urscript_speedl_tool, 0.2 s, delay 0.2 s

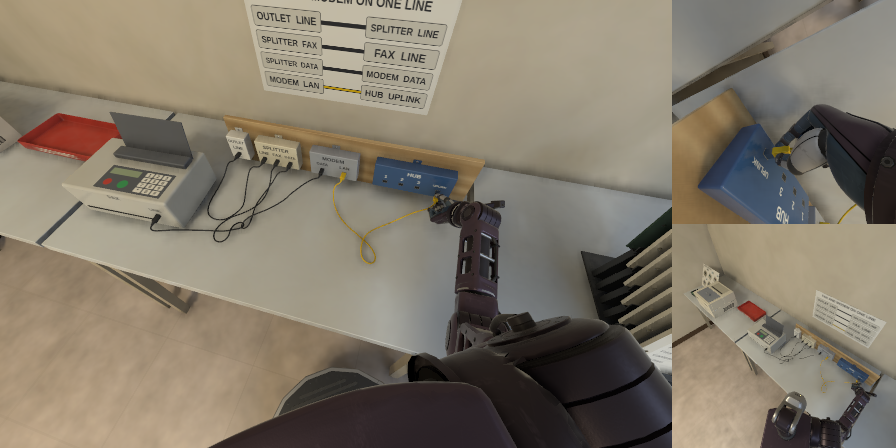R 294 597 506, -16 13 98, -3 99 -13, 0, tips 7 32 103, 14 47 106, 6 38 53, -9 36 47, -19 35 42. Base. Head -19 55. Camera 656, 0 82 57, 100 0 0

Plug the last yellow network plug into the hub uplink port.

speedl(in_tool([0.000, 0.000, 0.000, 0.13, 0.41, -0.02]), a=5)
rq_move(255)
set_thumb([0.000, 0.000, 0.000])
set_index([0.000, 0.000, 0.000])
set_middle([0.000, 0.000, 0.000])
set_ring([0.000, 0.000, 0.000])
set_little([0.000, 0.000, 0.000])
set_base([0.000, 0.000, 0.00])
set_head([0.00, 0.00])
